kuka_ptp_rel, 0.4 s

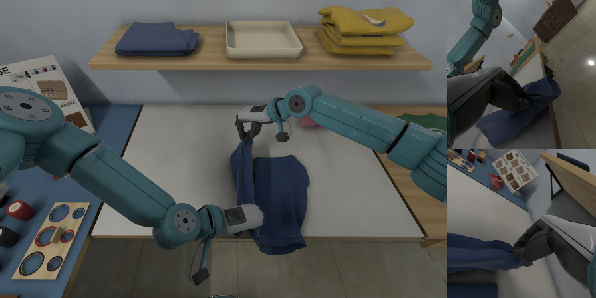R joints 71 29 -76 77 82 -42 -19, 579 -65 140, 8 12 -99, 52 84 15, 0, tips 14 36 124, 20 49 125, 5 50 125. L joints 88 15 -131 121 163 43 -84, 317 -74 94, 22 -30 -93, -27 90 -35, 0, tips 15 -36 125, 21 -50 125, 5 -47 126. Torso joints 354. Base. Head 0 50. Camera 130 0 606, 65 0 -76, 0 -100 0

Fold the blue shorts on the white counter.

R: PTP_REL {A1 -2.60, A2 6.00, A3 3.46, A4 0.49, A5 8.02, A6 -0.27, A7 -11.30}
L: PTP_REL {A1 14.11, A2 -16.55, A3 -9.33, A4 -4.39, A5 -0.77, A6 -4.06, A7 21.73}
